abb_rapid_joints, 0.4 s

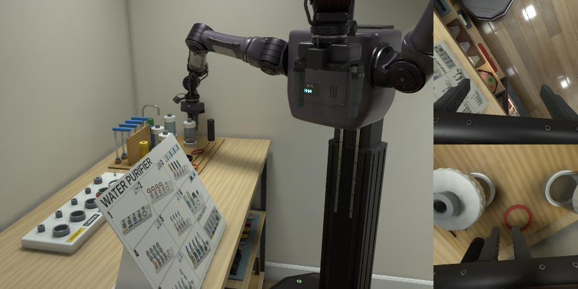R joints 126 68 95 71 57 24 -60, 16 -741 850, 0 0 -100, 8 -100 0, 19. L joints 158 29 -139 99 -78 53 140, 461 221 1178, 0 0 -100, 0 100 0, 110. Torso joints 709. Base. Camera 1140 649 1363, -64 -70 -32, -73 68 -2
T_ROB_R: MoveAbsJ [125.8,68.1,94.6,70.6,56.7,23.8,-60.0], vmax, fine, tool0;
T_ROB_R: g_MoveTo 19.1;
T_ROB_L: MoveAbsJ [157.5,28.8,-139.5,98.8,-77.9,53.2,139.6], vmax, fine, tool0;
T_ROB_L: g_MoveTo 110.0;
Set_torso [708.8];
Set_base [0.0,0.0,0.0];

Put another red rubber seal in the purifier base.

T_ROB_R: MoveAbsJ [124.8,69.8,98.1,69.5,53.9,24.0,-61.0], vmax, fine, tool0;
